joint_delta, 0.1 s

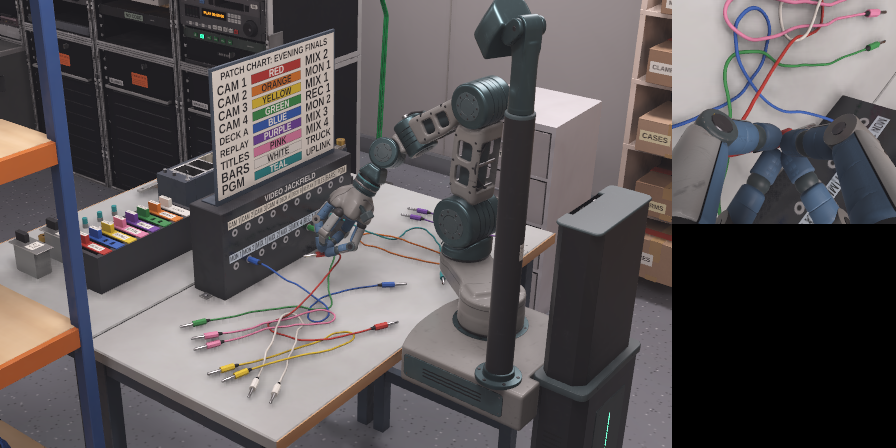R joints 37 -30 -12 146 -32 24 4, 487 33 974, 33 45 -83, 92 4 39, 6, tips 0 -16 154, 9 0 152, 0 9 152, -14 0 155. Torso joints 580. Base. Camera -863 1605 2016, 58 -69 -43, -77 -64 0

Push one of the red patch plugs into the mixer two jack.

R526323467513660431718494t500517490i478500484m500478485r528500481 T499 B500500500
